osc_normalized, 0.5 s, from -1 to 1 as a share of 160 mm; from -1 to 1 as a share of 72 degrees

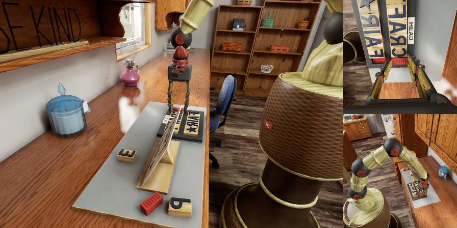R 568 -102 51, -2 1 -100, 97 -24 -2, 49. Camera 657 652 396, -7 -89 -45, -100 6 4

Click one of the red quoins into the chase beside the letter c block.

[0.001, 0.001, -0.010, -0.002, -0.009, 0.000, 0.42]
